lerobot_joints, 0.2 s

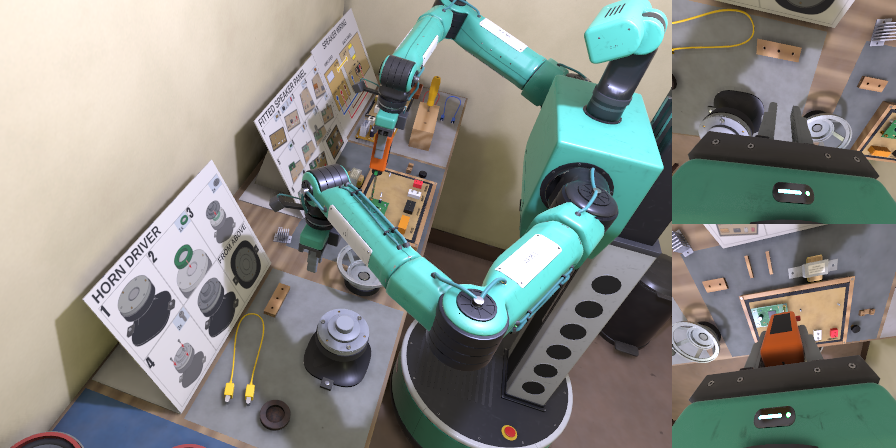R joints 106 21 -97 106 -77 85 -96, 502 -9 207, 1 0 -100, 0 -100 0, 42. L joints 94 66 -94 108 91 -89 41, 545 377 142, 1 0 -100, -2 -100 0, 21. Torso joints 565. Base. Camera 371 1124 950, 14 -73 -67, -95 -29 12
{"right_j1.pos": 105.5, "right_j2.pos": 21.2, "right_j3.pos": -96.8, "right_j4.pos": 106.4, "right_j5.pos": -77.1, "right_j6.pos": 84.7, "right_j7.pos": -96.1, "right_grip.pos": 38, "left_j1.pos": 94.3, "left_j2.pos": 65.9, "left_j3.pos": -94.2, "left_j4.pos": 107.7, "left_j5.pos": 91.1, "left_j6.pos": -88.8, "left_j7.pos": 40.6, "left_grip.pos": 19, "t1.pos": 564.5, "forward.pos": 0.0, "left.pos": 0.0, "turn_left.pos": 0.0}

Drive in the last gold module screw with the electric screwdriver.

{"right_j1.pos": 105.2, "right_j2.pos": 21.2, "right_j3.pos": -97.0, "right_j4.pos": 106.4, "right_j5.pos": -77.4, "right_j6.pos": 84.3, "right_j7.pos": -95.7, "right_grip.pos": 29, "left_j1.pos": 94.3, "left_j2.pos": 65.8, "left_j3.pos": -94.2, "left_j4.pos": 107.6, "left_j5.pos": 91.2, "left_j6.pos": -88.8, "left_j7.pos": 40.6, "left_grip.pos": 19, "t1.pos": 564.2, "forward.pos": 0.0, "left.pos": 0.0, "turn_left.pos": 0.0}
